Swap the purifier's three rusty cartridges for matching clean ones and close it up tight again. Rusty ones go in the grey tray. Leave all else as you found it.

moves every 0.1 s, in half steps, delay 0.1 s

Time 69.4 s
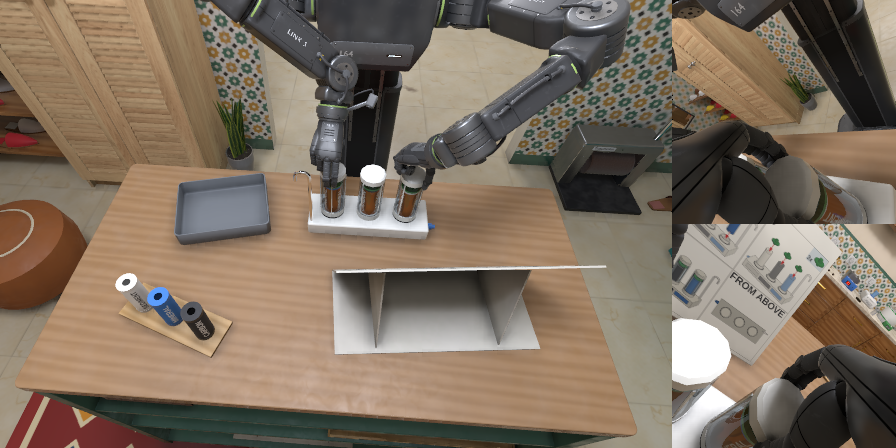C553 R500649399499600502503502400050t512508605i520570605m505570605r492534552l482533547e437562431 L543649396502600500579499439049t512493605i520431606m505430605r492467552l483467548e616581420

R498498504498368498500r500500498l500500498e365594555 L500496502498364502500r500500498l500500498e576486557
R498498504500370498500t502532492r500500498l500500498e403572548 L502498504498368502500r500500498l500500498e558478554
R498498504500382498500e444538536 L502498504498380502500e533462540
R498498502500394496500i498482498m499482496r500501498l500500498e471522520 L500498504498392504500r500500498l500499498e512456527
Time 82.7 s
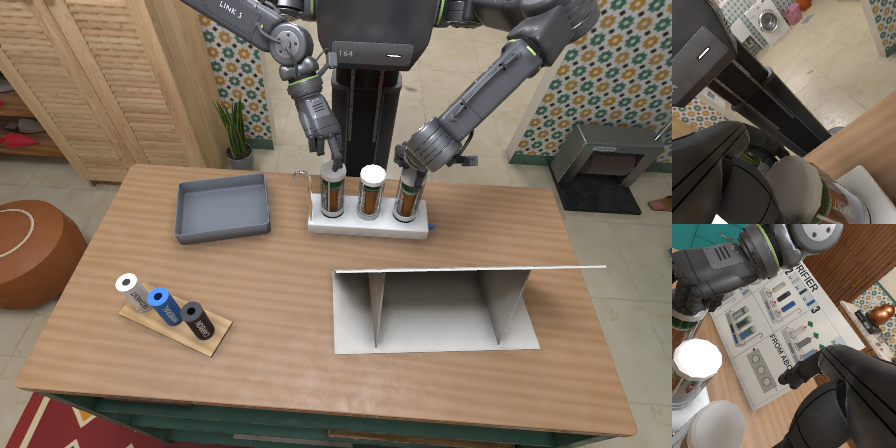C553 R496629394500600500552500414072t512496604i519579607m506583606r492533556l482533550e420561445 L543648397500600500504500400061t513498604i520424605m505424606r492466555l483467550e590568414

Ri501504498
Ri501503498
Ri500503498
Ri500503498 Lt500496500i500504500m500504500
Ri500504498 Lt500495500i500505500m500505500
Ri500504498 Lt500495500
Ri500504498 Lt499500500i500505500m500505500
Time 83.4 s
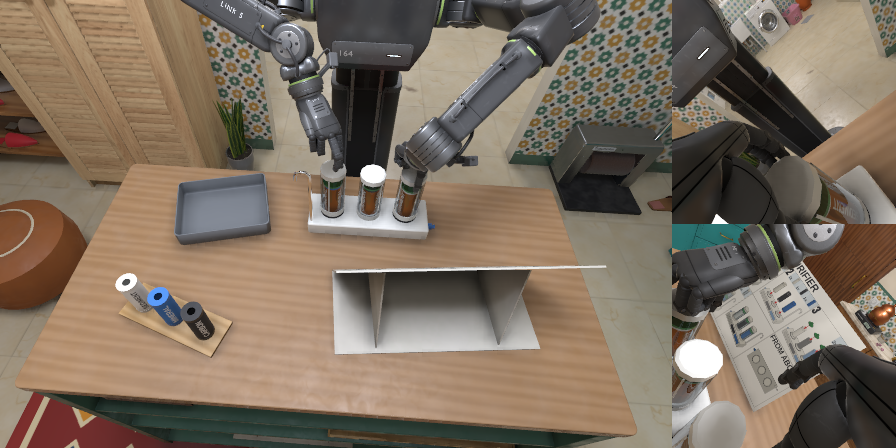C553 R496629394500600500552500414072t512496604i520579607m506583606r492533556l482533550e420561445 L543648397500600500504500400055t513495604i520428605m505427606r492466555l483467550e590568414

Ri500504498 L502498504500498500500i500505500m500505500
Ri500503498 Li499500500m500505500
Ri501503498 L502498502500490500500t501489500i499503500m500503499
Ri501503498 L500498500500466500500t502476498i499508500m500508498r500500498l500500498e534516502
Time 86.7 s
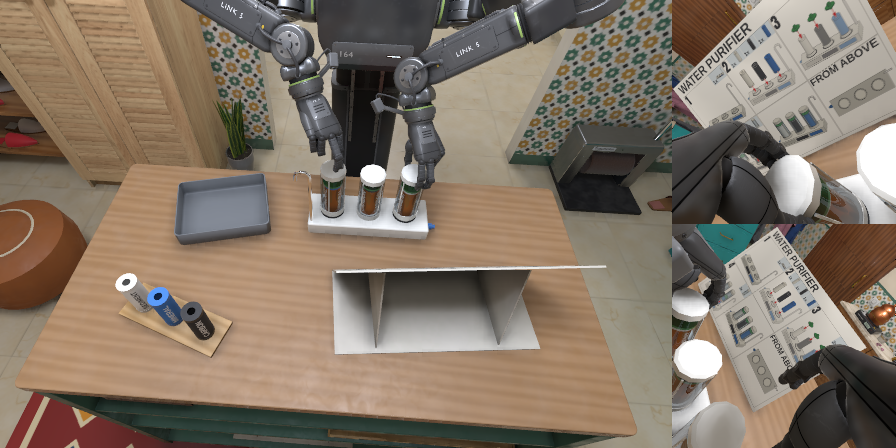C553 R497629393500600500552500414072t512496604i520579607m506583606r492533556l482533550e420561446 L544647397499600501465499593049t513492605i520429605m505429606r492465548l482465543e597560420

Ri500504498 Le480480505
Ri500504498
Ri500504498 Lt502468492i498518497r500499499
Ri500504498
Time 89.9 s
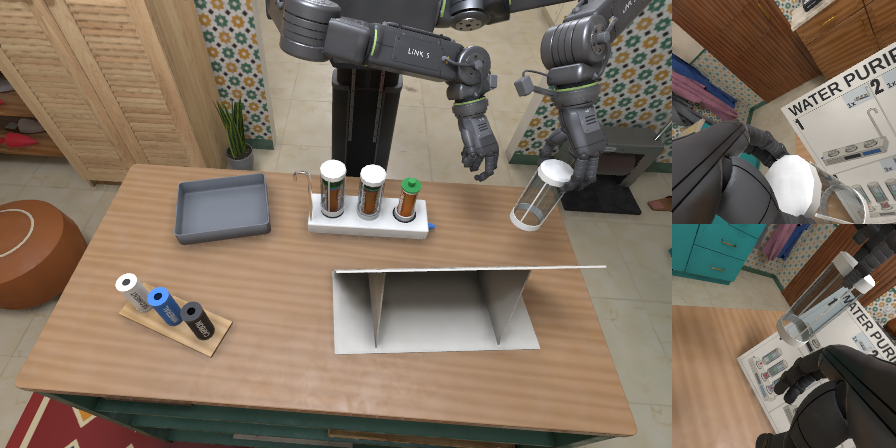C553 R574640396499600500544501410036t513515605i520564605m506563605r492534556l483533550e489580418 L595615367500600500460500591049t514492605i521430605m506430605r492464547l482465543e634562448

R498498502500500498500
R498498502
hold
hold
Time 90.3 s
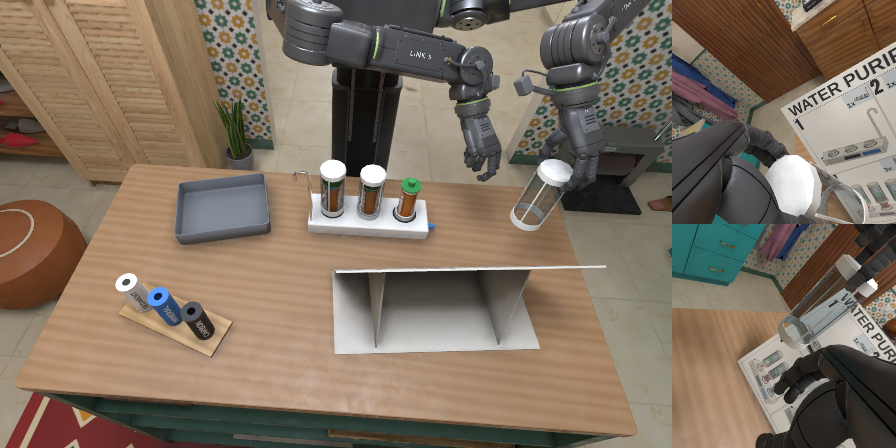C553 R575640396500600500544500410036t513515605i520564605m506563605r492534556l483533550e489581418 L595615367500600500460500591049t514492605i521430605m506430605r492464547l482465543e634562448

R496498500 L496496502
R494498500 L494496502
hold
hold
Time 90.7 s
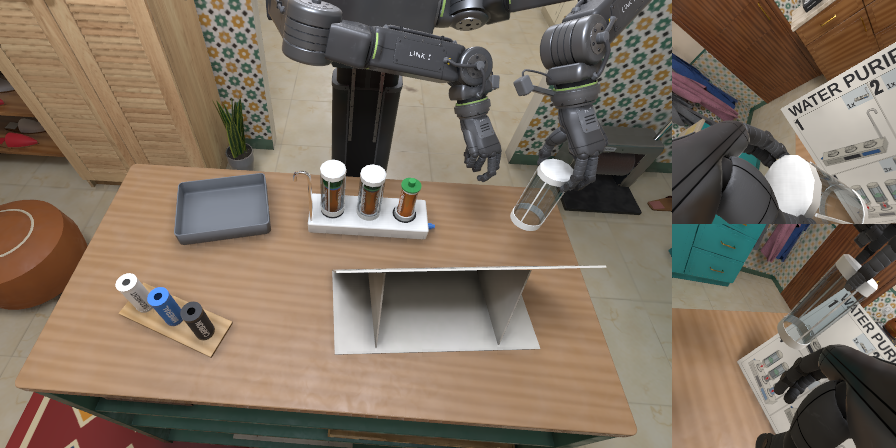C553 R574640395500600500544500410036t513515605i520564605m506563605r492534556l483533550e489581417 L595615367500600500460500591049t514492605i521430605m506430605r492464547l482465543e634561448

hold
R498498502 L498496504
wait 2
B500493500
B501479500
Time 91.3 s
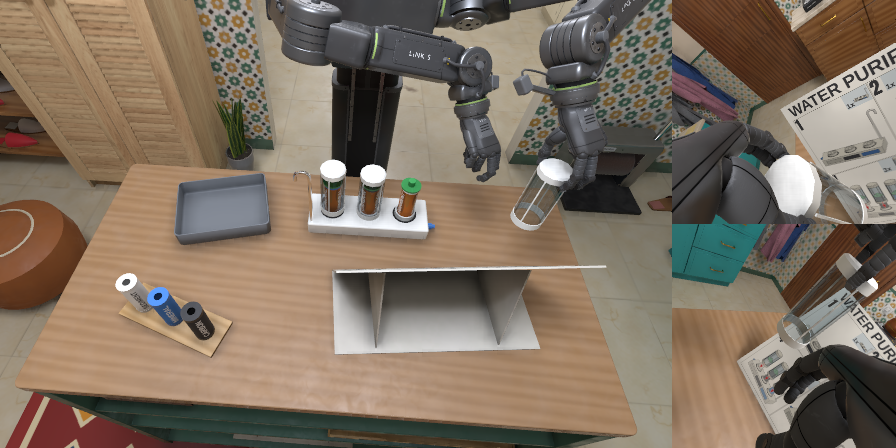C553 R574640395500600500544500410036t513515605i520564605m506563605r492534556l483533550e488581418 L595615367500600500460500591049t514492605i521430605m506430605r492464547l482465543e633561448

B501463500
B501452500
B501447500
B502449500
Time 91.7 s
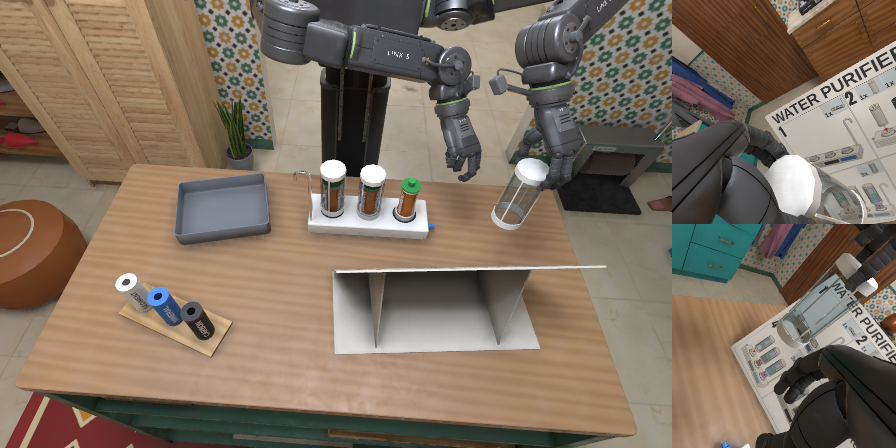C553 R558640396500600500544500410036t513515605i520564605m506563605r492534556l483533550e469581418 L578614368500600500460500591049t514492605i521430605m506430605r492464547l482465543e614561448

B501459501
B501474501
hold
hold
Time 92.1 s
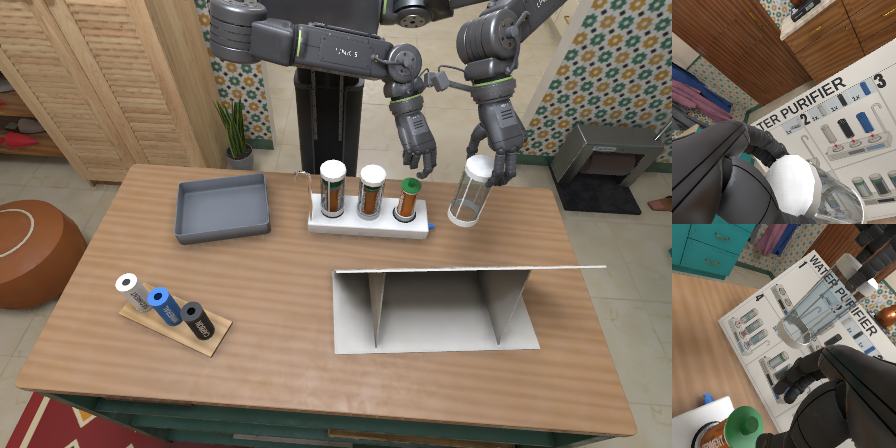C553 R542640396500600500545500410036t513515605i520564605m506563605r492534556l483533550e458581419 L563614369500600500459500591049t514492605i521430605m506430605r492464547l482465543e603562449

hold
hold
hold
hold
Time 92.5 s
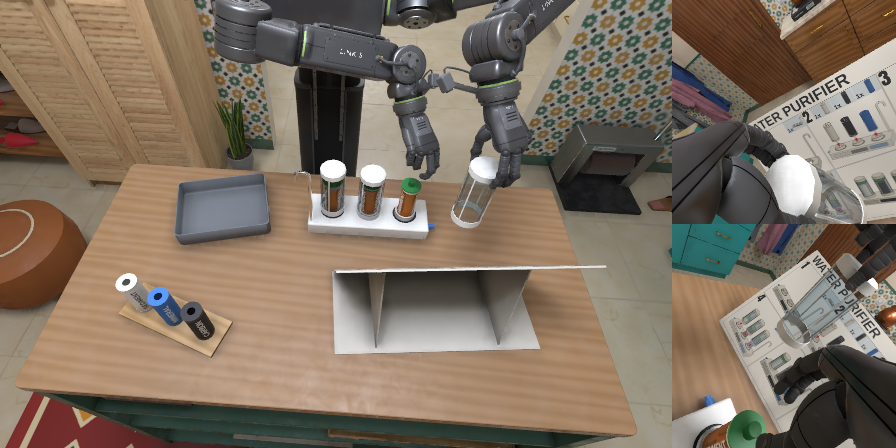C553 R544640396499600500545501410036t513515605i520564605m506563605r492534556l483533550e458581418 L565615368499600500459500591049t514492605i521430605m506430605r492464547l482465543e603561449

hold
hold
hold
hold
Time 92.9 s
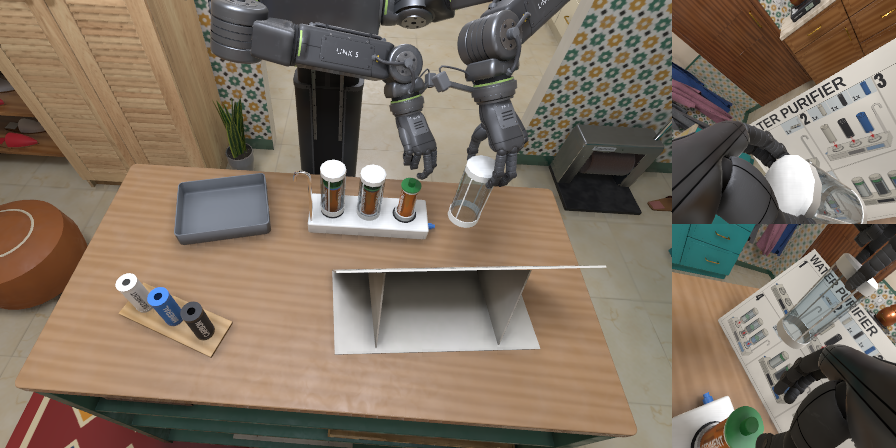C553 R544640396500600500544500410036t513515605i520564605m506563605r492534556l483533550e458581418 L564615368500600500459500591049t514492605i521430605m506430605r492464547l482465543e603562449

hold
R494518504t500502500i500499500m500499500e496528494
R492540506t500506500i500495500m500496500e495550490
R494560506e497568490
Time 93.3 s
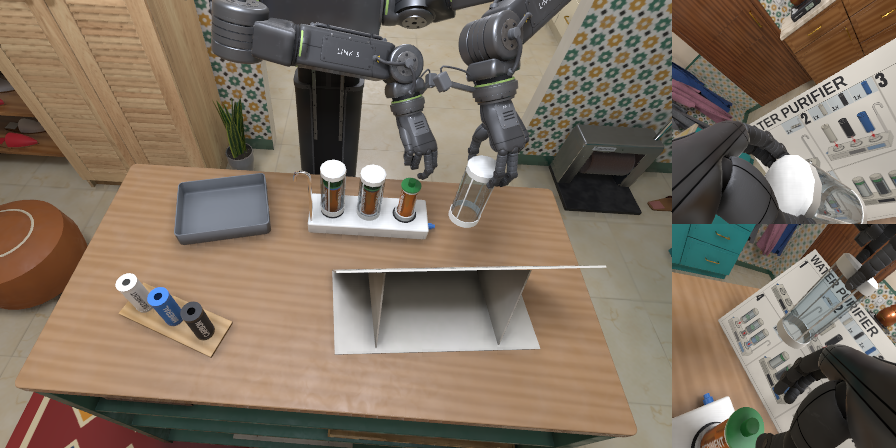C553 R543641396500600500545500410035t513515605i520563605m506563605r492534556l483533550e457584418 L564614369500600500459500591049t514492605i521430605m506430605r492464547l482465543e603561449

R496564504t500505500i500495500m500496500e499572492
R498548504t500505500i500495500m500496500e496566494
Rt500505500i500495500m500496500e496550496
Rt500505500i500495500m500496500
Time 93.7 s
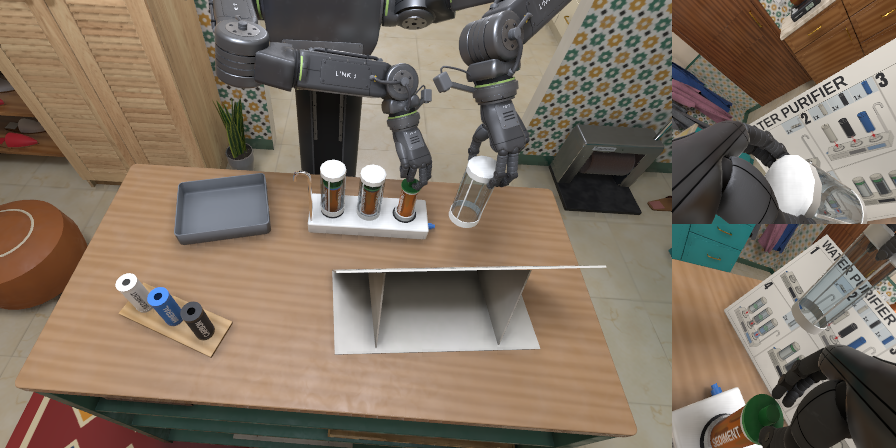C553 R543651397500600501545501410023t513522605i520557605m506558605r492534556l483533550e457594417 L564614368500600500459500591049t514492605i521430605m506430605r492464547l482465543e603561449

R498500502500498500500t500504500i500495500m500496500e500522500
Rt500505500i500495500m500496500e500516500
Rt500505500i500495500m500496500
Rt500505500i500495500m500496500
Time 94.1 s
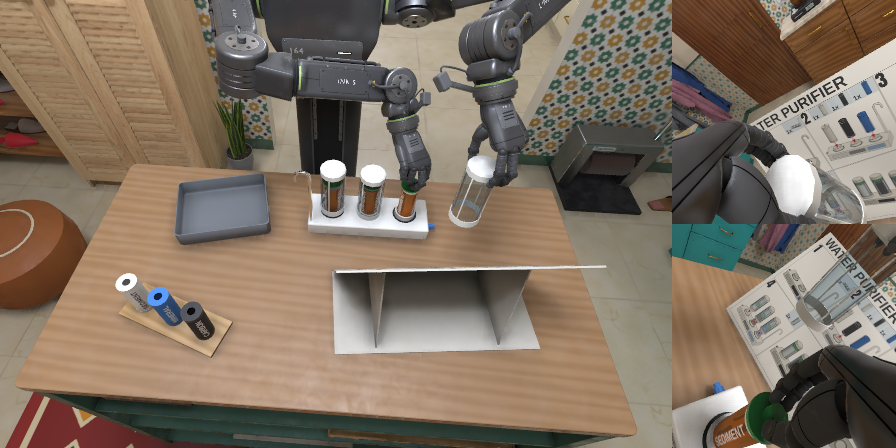C553 R543651397500600501545501411013t513527605i520551606m506553605r492534556l483533550e456597417 L564615368500600500459500591049t514492605i521430605m506430605r492464547l482465543e603561449

Rt500500499i500500499m500496500
Rt500502499i500498499m500499500
Rt500509497i499495498m499498499r500500499l500500499
R496488502t501514496i499493498m499497498r500500497l500500498
R496468502
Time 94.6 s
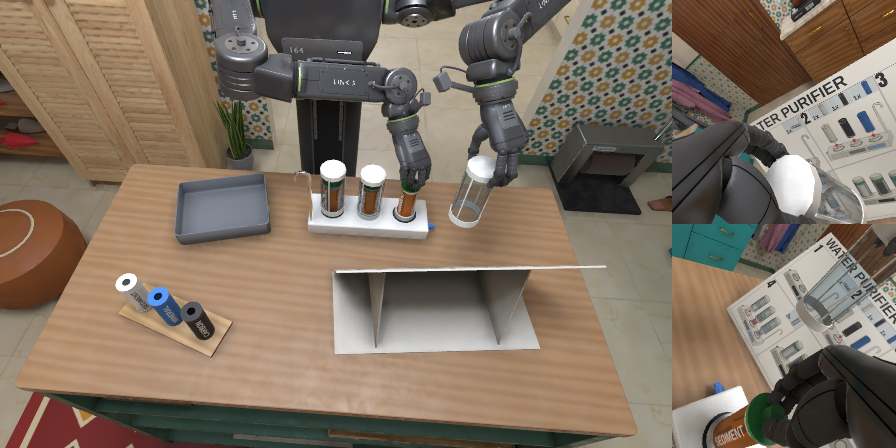C553 R543651397500600501545501411010t513528605i520550605m505551605r492534556l483533550e456597417 L564615368500600500459500591049t514492605i521430605m506430605r492464547l482465543e603561449

R488444499m500496498l500500498
R474424494500502500500i498493498m500495498r500500498l501500498e478452497
R445420481500504500500r500500498e452430497
R412428468500508500500t502512496r500500498l500500498e424420499
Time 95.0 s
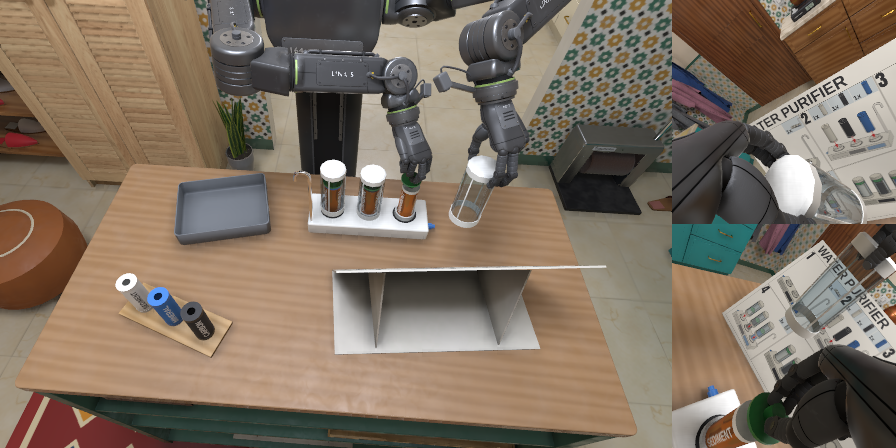C553 R541643396500600500545501411008t512529604i520550605m505551605r492534552l483533547e453590416 L564615368500600500459500591049t514492605i521430605m506430605r492464547l482465543e603561449

R381444455500512500500t502514495i498492497m500494497r500500498l500500498e400424502
R360460449500516500500t503515495i498491497r500500498e384444507
R350476443500518500500t503516495r500500498l500500498e377468512
R346486442500520500500r500500498l500501498e383470519
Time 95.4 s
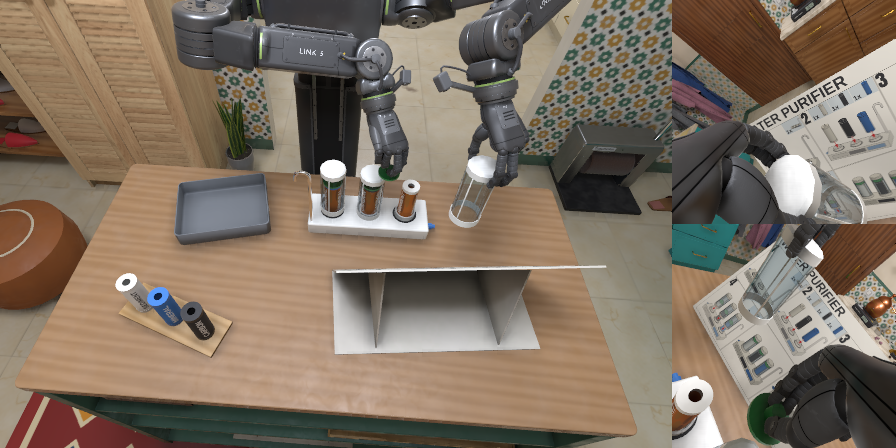C553 R522634388500600500539500408008t512530604i520550606m505551605r492534550l482533545e434580417 L564615368500600500459500591049t514492605i521430605m506430605r492464547l482465543e603562449

R344496442502522502500e384472527
R344500442502524502500e392482531
R346504442500526500500m500493497r499501499l500501499e396500533
R346508442500526500500e402510534
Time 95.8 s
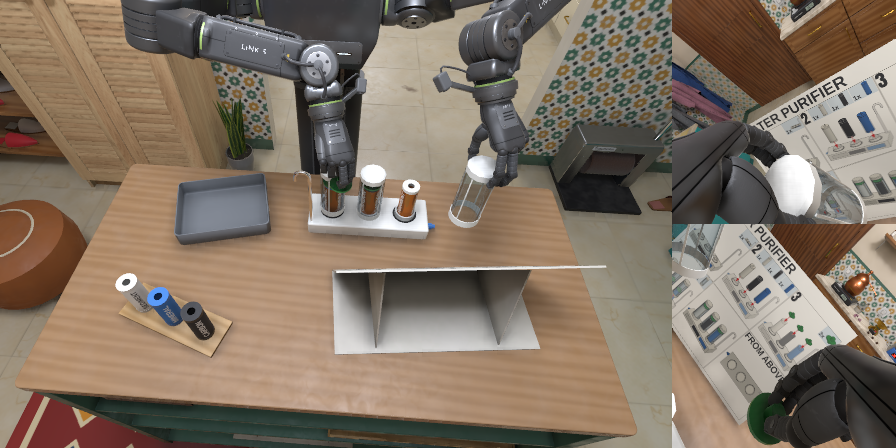C553 R497633378500600500527500404008t513530605i520550606m505551605r492534548l482534543e415577421 L564615368500600500459500591049t514492605i521430605m506430605r492464547l482465543e603562449

R346512442500528500500e410516536
R346514444500528502500e418518537
R346516444500528502500t502515494r500501499l500501500e424528537
R346516444500526502500
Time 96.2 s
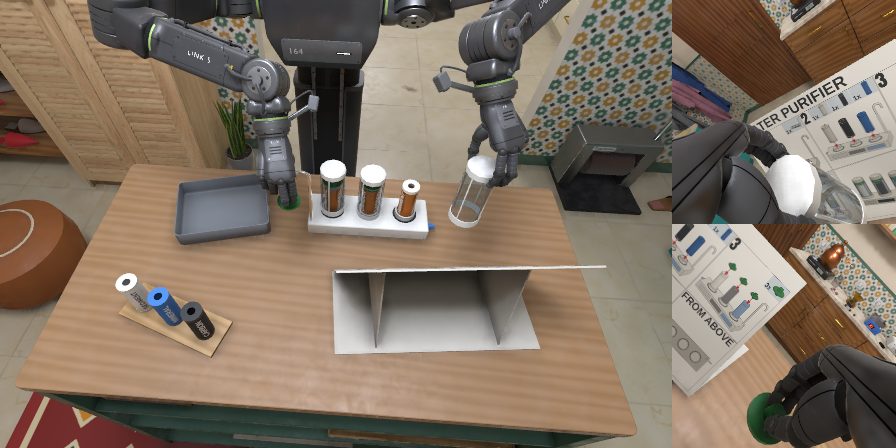C553 R472635368500600500512500401008t513530605i520550606m505551605r491535548l482535543e401580428 L564615368500600500459500591049t514492605i521430605m506430605r492464547l482465543e603562449

R346518442500526500500
R346520442500526500500
R348520442498526502500
R348522444498524502500e467520524
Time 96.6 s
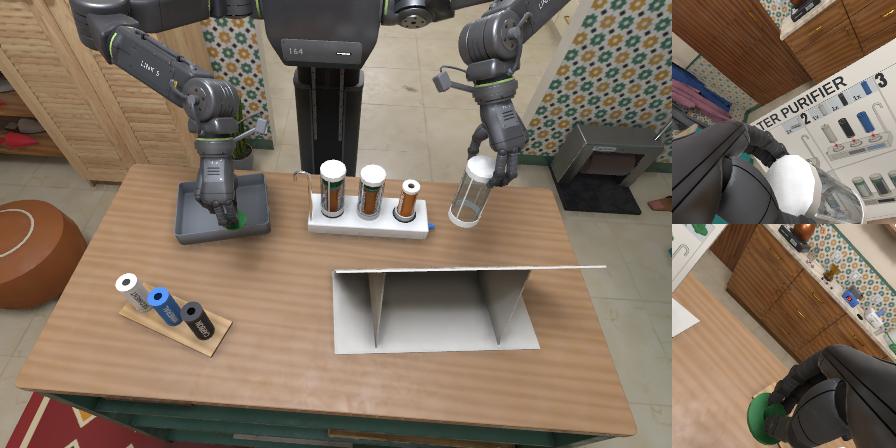C553 R447638358501600501497501400008t513530604i520550606m505551605r491536547l482535543e391585433 L564615368500600500459500591049t514492605i521430605m506430605r492464547l482465543e603562449

R350522443498522502500e477516517
R348522444498522500500
R352522443498520500500
R356520445498518500500
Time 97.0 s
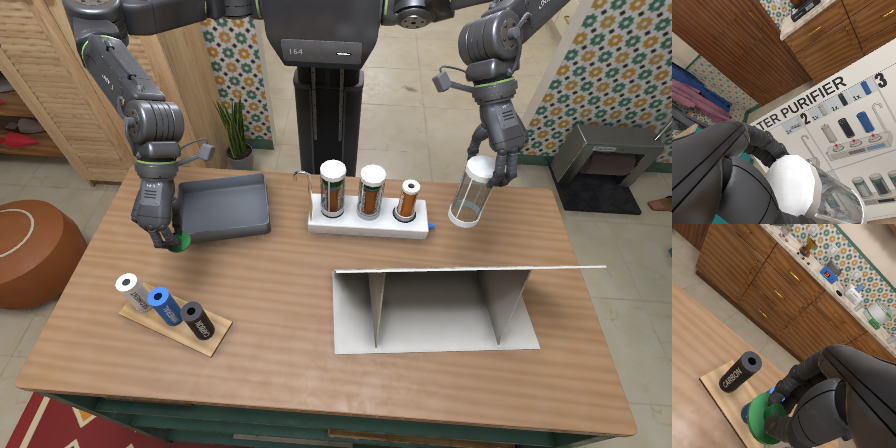C553 R422642348501600501484501401008t513530604i520550606m505551605r491536547l482535543e387588436 L564615368500600500459500591049t514492605i521430605m506430605r492464547l482465543e603562449

R375518452498514502500
R402514464
R434508476498506502500
R467502488
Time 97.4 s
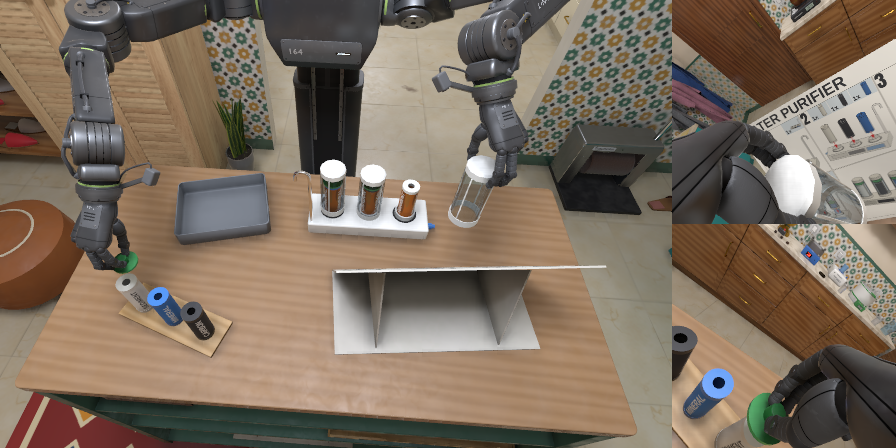C553 R402645340500600501477501403008t513530604i520550606m505551605r491536547l482535543e388592436 L564615368500600500459500591049t514492605i521430605m506430605r492464547l482465543e603562449

hold
Rt501510497i499492497m500495498r500501500
hold
hold
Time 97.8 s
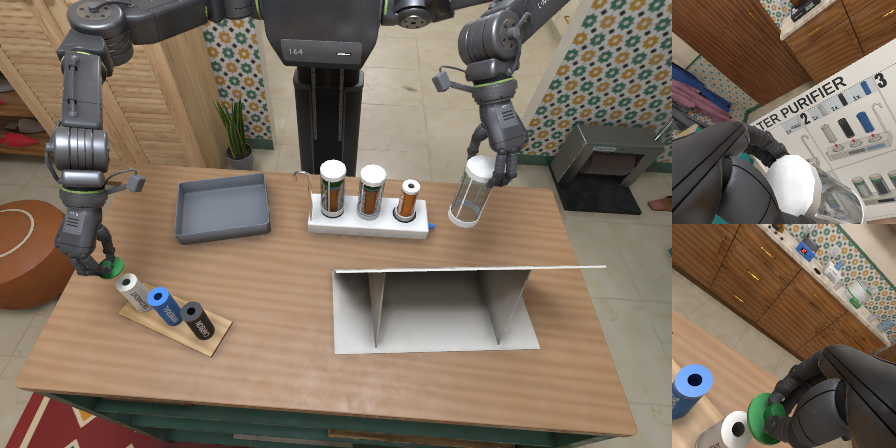C553 R399646339500600500476500403008t512529605i520550606m506551605r491536547l482535543e388592435 L564614368500600500459500591049t514492605i521430605m506430605r492464547l482465543e603562449

Ri499493498
hold
R502498504
hold
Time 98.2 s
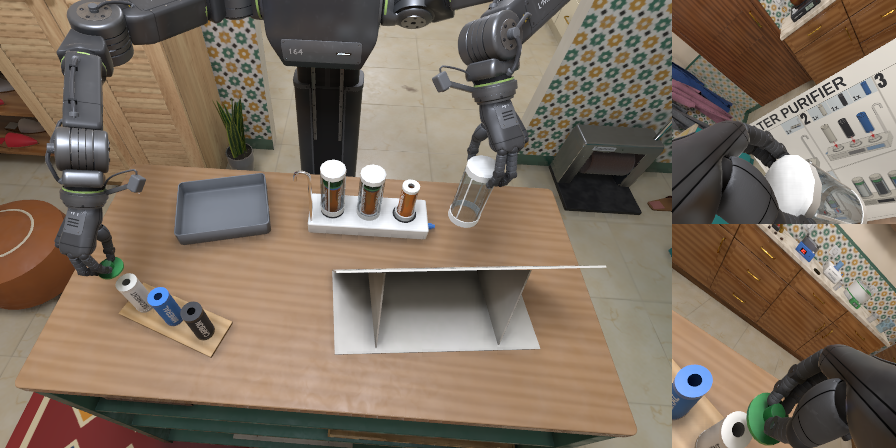C553 R399646339500600500476500403008t512529605i521549606m506551605r491536547l482535543e388592435 L564614368500600500459500591049t514492605i521430605m506430605r492464547l482465543e603562449

hold
Lt502467492i497517498
hold
Rt503512496
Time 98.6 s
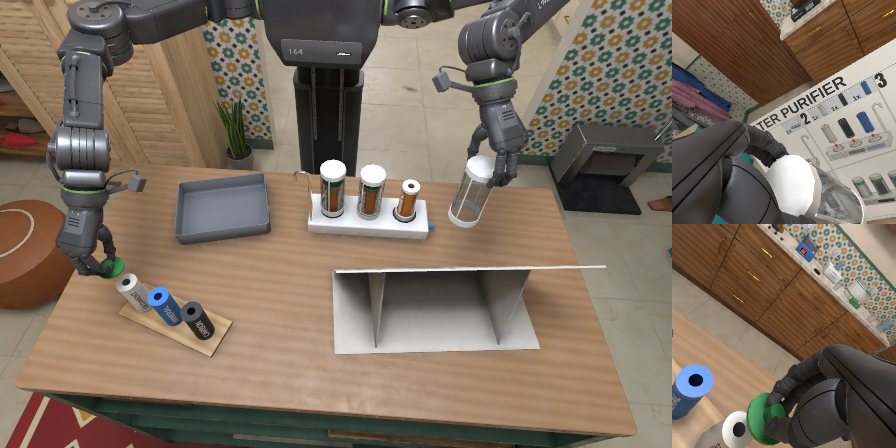C553 R400646339500600500476500403008t512529605i521549606m506551605r491536547l482535543e388592435 L564614368500600500459500591049t514492605i520430605m505430605r492464547l482465543e603562449

hold
R502510502
R504528504e507506492
R506548504
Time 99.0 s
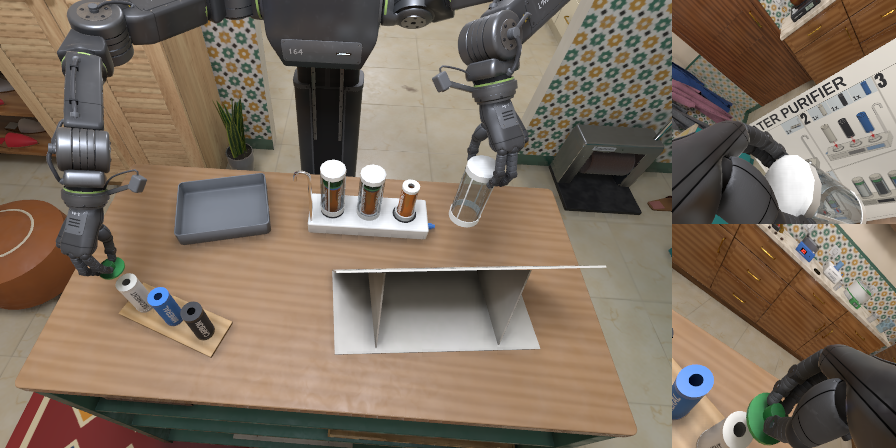C553 R400647339500600500476500403008t513529605i521549606m506551605r491536547l482535543e388593435 L564614368500600500459500591049t514492605i520430605m505430605r492464547l482465543e603562449

R504560504
R502560504
R500552504
R500534504i497492497m499495498
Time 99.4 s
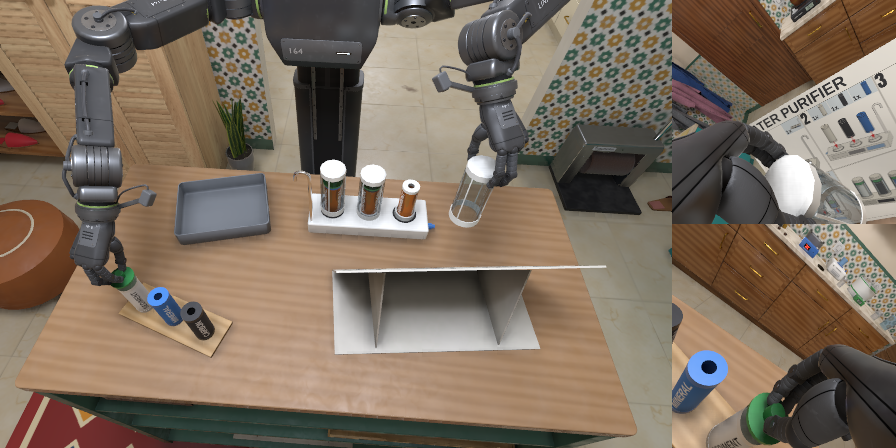C553 R400656339500600500476500403008t513529605i521549606m506551605r491536547l482535543e389595434 L564615368500600500459500591049t514492605i520430605m505430605r492464547l482465543e603561449

R500518504t502512496
Rt502513496
hold
Rm500495498
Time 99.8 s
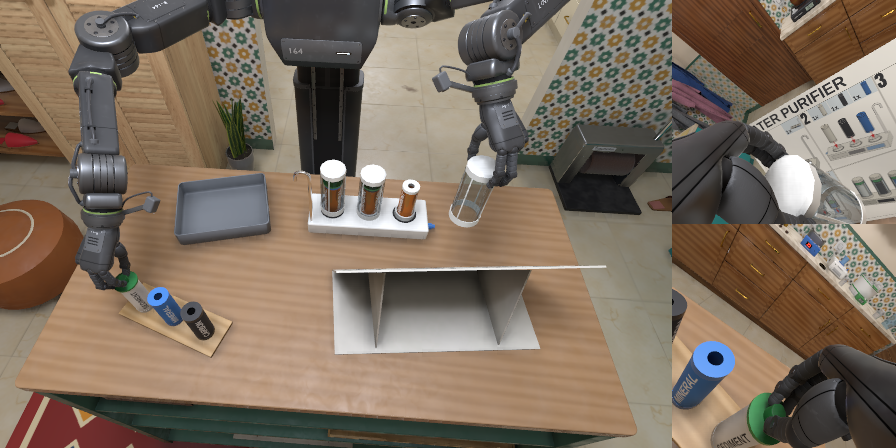C553 R400659339500600500476500403008t513529605i520550606m505550605r491536547l482535543e389597434 L564614368500600500459500591049t514492605i520430605m505430605r492464547l482465543e603561449

R500500502t503514495
Rt502511497i499493498m500496499
Rt501504499i500498499m500499499
R500500502500498500500t500499500i500501500m500501500
Rt500499500i500501500m500502500
Rt500498500i499502500m500502500
Rt500498500i500503500m500503500
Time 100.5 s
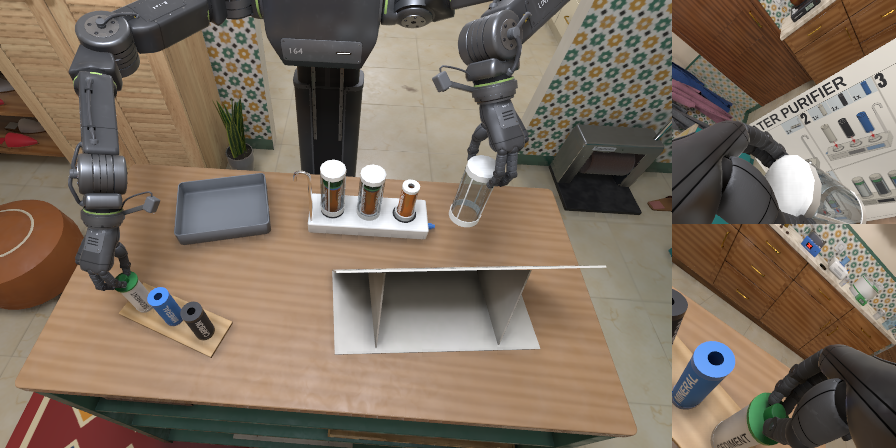C553 R400659339500600500477500403012t513527605i520551606m505552605r491536547l482535543e389598434 L564614368500600500459500591049t514492605i520430605m505430605r492464547l482465543e603561449

R500494504t500494500i500507500m500506500r500499501l500499501
R500478504500498500500t500489500i500511500m500511501r500500503l501498502
R502458504t500485500i500514500m500515501r500499504l501497504 Lt501467492
R517446509t500483499i500516499m500518500r500497504l501499504
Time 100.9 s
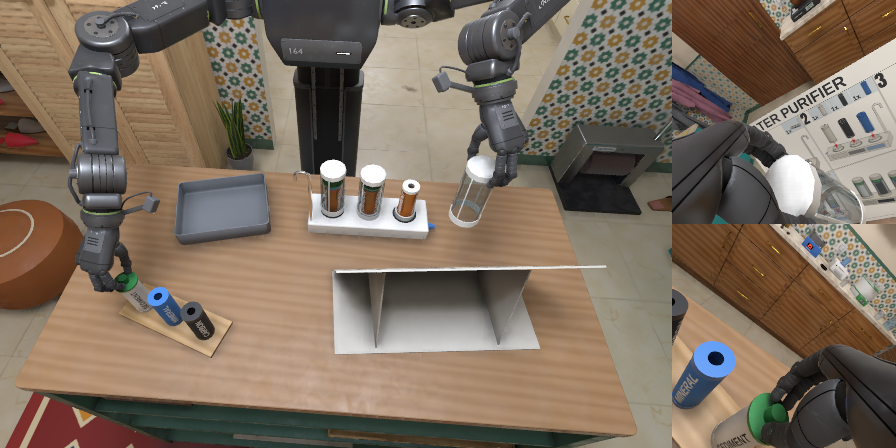C553 R400658339500600500477500403028t513520605i520560606m505560605r492536549l482534544e389597434 L564615368500600500459500591049t514492605i520430605m505430605r492464547l482465543e603561449

R537442518500498500500t500486500i500514500m500514500r500498504
R572448531500494500500m500507500r500499504l500500502e494468506
R605452543500490500500t500495500i500504500m500502500e496466506
R632460554500486500500l500500501e502468502
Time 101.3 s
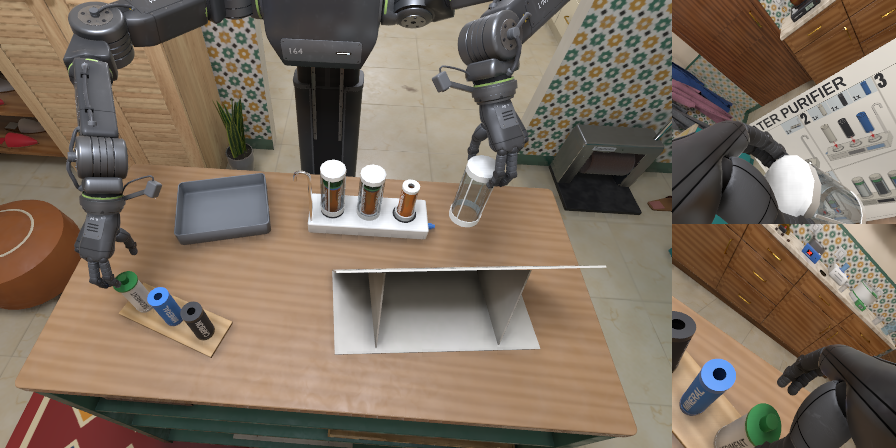C553 R407649342500600500479500402059t512504605i520575606m505576606r492534554l482533548e387592436 L564615368500600500459500591049t513492605i520430605m505430605r492464547l482465543e603562449

R644466561502484500500r500500501l500500501e510470495
R650474565502480500500l500500501e517478487
R652478564502478500500l500500501e525482480
R652480564502478498500l500500501e534480474
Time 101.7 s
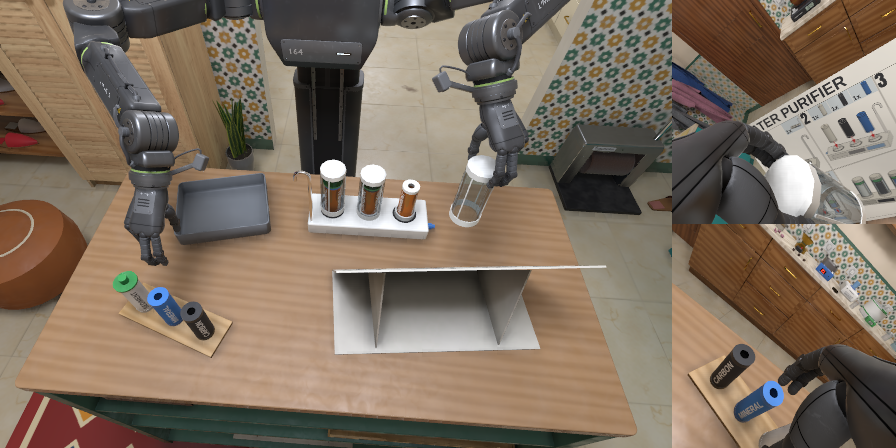C553 R431644351499600500488500401060t512503605i520576605m505575605r492534555l482533549e389587435 L564614368500600500459500591049t513492605i520430605m505430605r492464547l482465543e603561449

R652482564502476498500
R652484564502476498500
R654486564500474500500
R654488564500474500500e567486458
